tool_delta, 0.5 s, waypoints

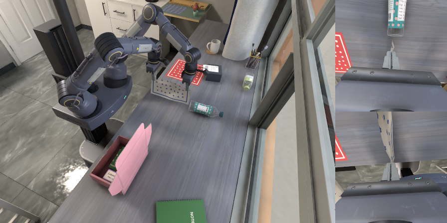R -59 741 933, -1 100 0, -40 0 -92, 2. L 148 741 841, 0 100 0, -41 0 -91, 2. Base. Camera 891, 3 75 66, 100 -4 0

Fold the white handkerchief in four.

R500494507499500500498 L501494507499500500498 B500500500
